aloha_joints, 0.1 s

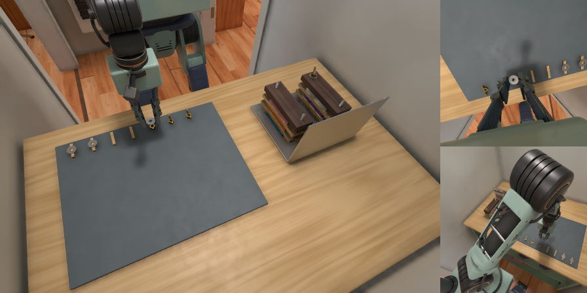R joints 37 34 20 118 -23 31 1, 426 -149 99, 0 -1 -100, -3 -100 1, 24. Torso joints 411. Base. Camera 862 -169 605, -47 26 -84, 41 91 5
[0.644, 0.601, 0.341, 2.066, -0.393, 0.532, 0.018, 0.17, 0.411, 0.000, 0.000, 0.000]

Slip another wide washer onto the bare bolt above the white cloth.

[0.536, 0.588, 0.352, 2.061, -0.369, 0.550, 0.105, 0.10, 0.411, 0.000, 0.000, 0.000]
